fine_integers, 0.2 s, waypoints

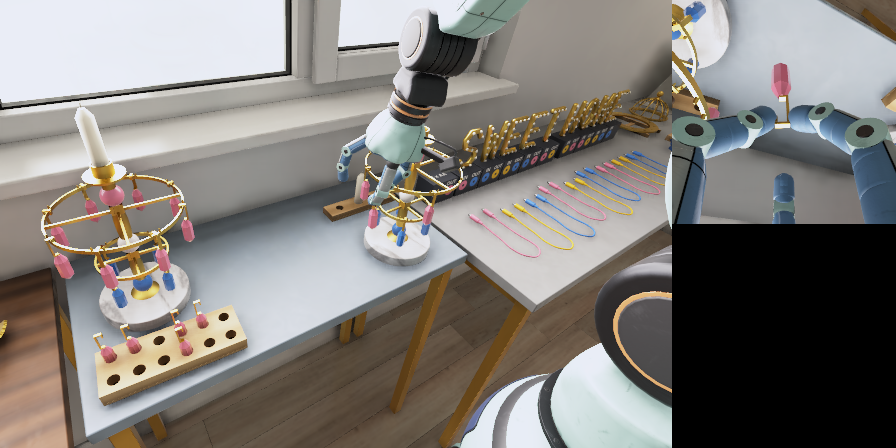R 390 -6 219, 19 10 -98, 8 99 11, 42, tips 0 -15 146, 12 5 146, -51 30 147. Base. Camera -16 363 574, 63 -46 -62, -54 -84 7
38983,-644,21891,1287,29517,1572,4222,0,-1495,14569,1189,549,14595,-5134,2964,14657,0,0,0

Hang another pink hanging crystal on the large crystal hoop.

39545,-4259,22818,1241,29524,1434,3868,0,-1319,14489,1036,304,14476,-5143,2960,14650,-60,39,-3
